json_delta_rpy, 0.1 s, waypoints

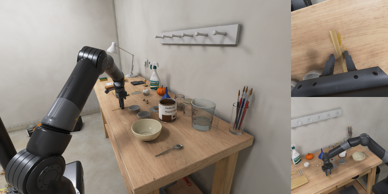R 448 544 12, 0 0 -100, -3 100 0, 32. Camera 234 -450 472, 35 86 -37, 92 -40 -6

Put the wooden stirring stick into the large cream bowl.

{"arm": {"position": {"x": -0.7, "y": 0.6, "z": -0.3}, "grip": 0.00}}
